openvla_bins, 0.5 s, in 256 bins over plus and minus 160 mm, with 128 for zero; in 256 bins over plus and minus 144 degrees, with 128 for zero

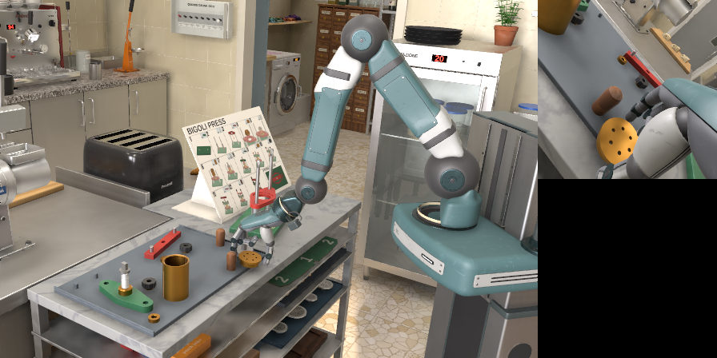R -46 189 1384, -16 92 35, -95 -24 21, 45, tips 15 6 124, 15 88 125, 6 43 74. Base. Camera 670, 6 -94 -33

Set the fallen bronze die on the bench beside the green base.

128 130 129 128 128 128 100 128 132 128 128 124 128 128 128 128 128 128 128
